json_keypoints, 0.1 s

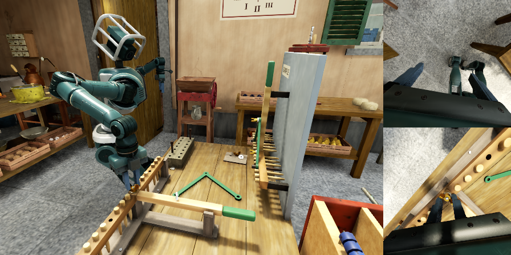R 53 -672 145, 0 0 -100, 89 45 0, 24. L 298 280 278, 0 0 -100, 0 -100 0, 110. Base. Camera 93 -1266 571, 26 89 -37, 96 -28 -1
{"right": {"points": [52.2, -672.7, 265.2, 33.0, -682.4, 145.2, 72.1, -662.6, 145.3]}, "left": {"points": [298.4, 279.6, 398.3, 298.1, 214.6, 278.3, 297.8, 344.6, 278.2]}, "base": [0.0, 0.0, 0.000]}

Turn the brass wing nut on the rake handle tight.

{"right": {"points": [52.2, -672.6, 265.3, 32.9, -680.2, 145.2, 72.2, -664.7, 145.4]}, "left": {"points": [298.4, 279.6, 398.3, 298.1, 214.6, 278.4, 297.9, 344.6, 278.3]}}
